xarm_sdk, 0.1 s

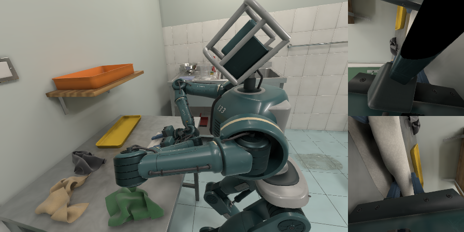R 452 -49 858, 95 -1 -32, 32 0 95, 28. L 417 70 871, 95 -1 -32, -32 0 -95, 39. Base. Camera 121 606 1330, 28 -86 -42, -96 -26 -10
right.set_servo_cartesian([452.1, -48.9, 858.0, 108.9, 0.1, 89.2])
right.set_gripper_position(215)
left.set_servo_cartesian([416.8, 69.7, 871.4, -108.9, 0.1, -90.5])
left.set_gripper_position(299)
base.move(0.0, 0.0, 0.0)

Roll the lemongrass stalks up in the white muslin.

right.set_servo_cartesian([452.0, -48.8, 858.2, 108.8, 0.1, 89.2])
right.set_gripper_position(209)
left.set_servo_cartesian([416.9, 69.2, 872.0, -109.9, 0.2, -90.2])
base.move(0.0, 0.1, 0.0)
